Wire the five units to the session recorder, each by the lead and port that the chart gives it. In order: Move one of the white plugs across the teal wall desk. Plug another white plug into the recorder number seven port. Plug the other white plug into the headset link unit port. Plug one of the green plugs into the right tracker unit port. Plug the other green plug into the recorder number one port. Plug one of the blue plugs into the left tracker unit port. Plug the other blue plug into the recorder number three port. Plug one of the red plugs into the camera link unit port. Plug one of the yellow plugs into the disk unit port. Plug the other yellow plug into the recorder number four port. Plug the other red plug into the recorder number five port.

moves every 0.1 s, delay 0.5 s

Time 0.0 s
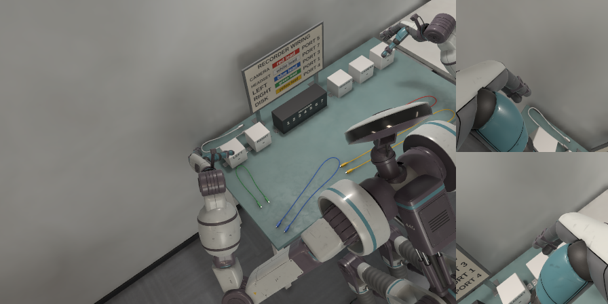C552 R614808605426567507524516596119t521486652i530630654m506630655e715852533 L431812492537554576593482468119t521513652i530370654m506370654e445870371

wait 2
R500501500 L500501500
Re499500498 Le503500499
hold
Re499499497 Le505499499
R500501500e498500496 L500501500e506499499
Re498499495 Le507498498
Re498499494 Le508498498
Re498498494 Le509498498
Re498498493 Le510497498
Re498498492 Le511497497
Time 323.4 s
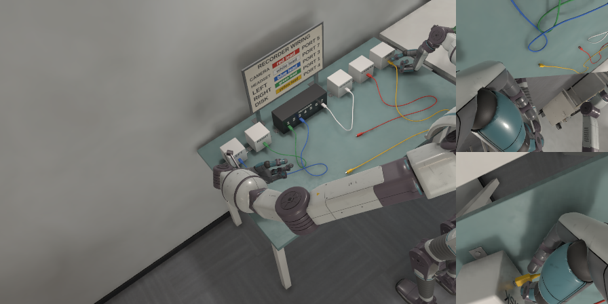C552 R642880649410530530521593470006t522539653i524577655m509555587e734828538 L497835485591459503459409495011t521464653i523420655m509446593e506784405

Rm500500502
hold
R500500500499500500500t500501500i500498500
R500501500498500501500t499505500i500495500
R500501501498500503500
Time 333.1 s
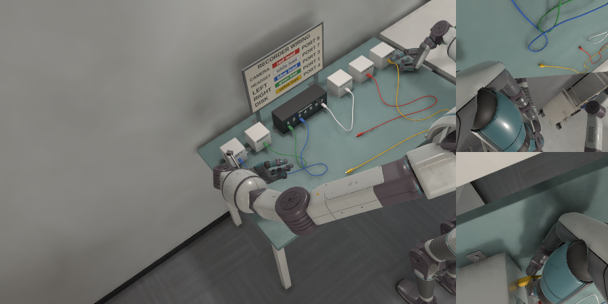C552 R642880652404519520508588453000t517544652i524572655m509555587e725825546 L497835485591459503459409495011t521464653i523420655m509446593e506784405

R515495500
R519490499e518496498
R520484497501499500500
R522480494503499497500
R522478490506499494500
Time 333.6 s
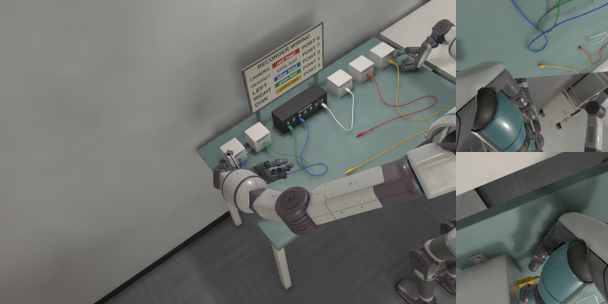C552 R645880652404519520508588453012t522535654i523581655m508554593e726824546 L497835485591459503459409495011t521464653i523420655m509446593e506784405

R522476487510498491500
R520477485512497488500
R520477484512497487500
R520477483513497488500
R519478483513497488500
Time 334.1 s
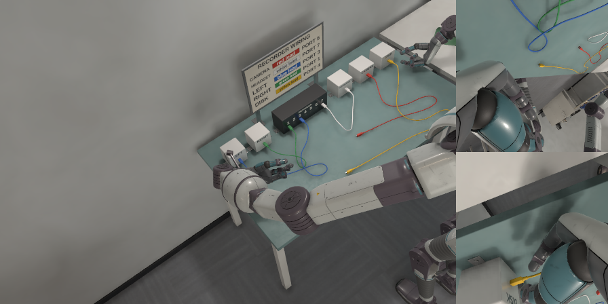C552 R655874650404521520510589455011t521536653i523580655m509554593e736823543 L497835485591459503459409495011t521464653i523420655m509446593e506784405

R517480484512497489500
R513484489509498492500
R509490493505498494500
R504496497502499497500
hold
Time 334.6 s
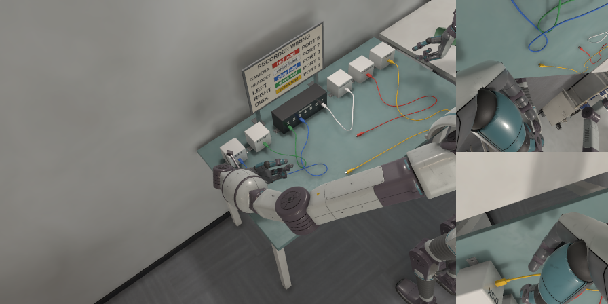C552 R667862642410537523531592475011t521536653i523580655m509554593e757820535 L497835485591459503459409495011t521464653i523420655m509446593e506784405

hold
hold
R497500496501498500500
R494501490503497500500t500501500i500499500
R489503482506494500500
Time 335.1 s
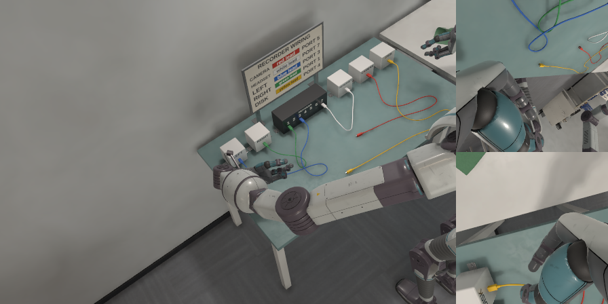C552 R673855637415546526545589489011t521536653i523580655m509554593e768815531 L497835485591459503459409495011t521464653i523420655m509446593e506784405

R484505475509492500500
R479506468511489500500
R476506463512488499500
R475506461513487499500
R474506461513487500500e509505481
